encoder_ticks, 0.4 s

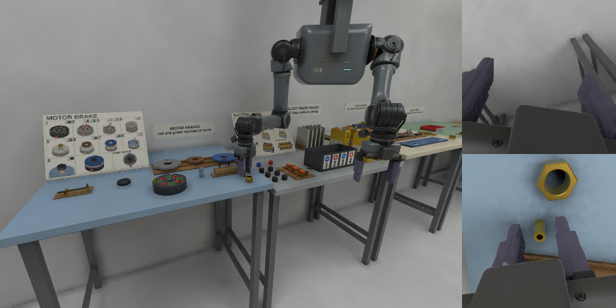R joints -8 -6 31 108 -8 -98 -73, 334 -409 867, 0 0 -100, 76 -65 0, 36. L joints 26 -10 -26 75 13 -102 14, 534 25 944, 0 0 -100, 0 -100 0, 94. Torso joints 552. Base. Camera 1236 -384 1238, -95 -9 -31, -10 100 0
1961,1981,2404,3274,1960,931,1214,36,2339,1936,1756,2899,2200,884,2210,94,552,0,0,2048

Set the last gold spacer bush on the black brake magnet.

1961,1980,2404,3274,1960,930,1214,6,2339,1936,1755,2899,2200,884,2210,94,552,0,0,2048
